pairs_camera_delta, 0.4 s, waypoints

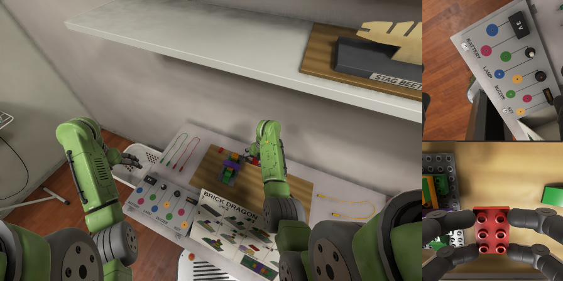R 223 108 863, 0 58 81, 92 32 -24, 26, tips 18 -21 130, 18 20 130, -18 21 130, -18 -21 130. L -357 127 668, 0 58 81, 81 -47 34, 126, tips 18 74 147, 18 -74 147, -18 -74 147, -18 74 147. Base. Camera 900, 0 -58 -81

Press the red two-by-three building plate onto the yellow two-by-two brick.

R: position x=+0 y=+0 z=+0 rotation rx=+0.0 ry=-0.1 rz=+0.1 grip=-15 thumb thumb_x=+0 thumb_y=+14 thumb_z=-8 index index_x=+0 index_y=-25 index_z=-16 middle middle_x=+0 middle_y=-25 middle_z=-16 ring ring_x=+0 ring_y=+26 ring_z=-18 | L: position x=+0 y=+0 z=+0 rotation rx=+0.0 ry=-0.1 rz=+0.1 | base forward=+47 left=+65 turn_left=-0.7
